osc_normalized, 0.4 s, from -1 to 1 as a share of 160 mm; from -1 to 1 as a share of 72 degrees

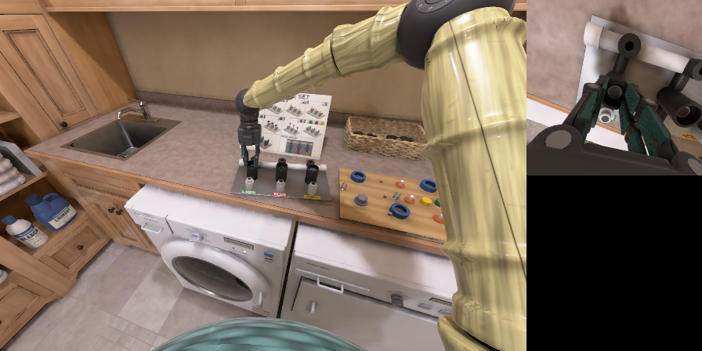R 769 119 101, -1 0 -100, -1 -100 0, 28. Base. Camera 135 8 558, 76 7 -65, 10 -100 0

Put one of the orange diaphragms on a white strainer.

[-0.008, -0.034, 0.086, 0.000, 0.000, -0.007, 0.49, 0.000, 0.000, 0.000]
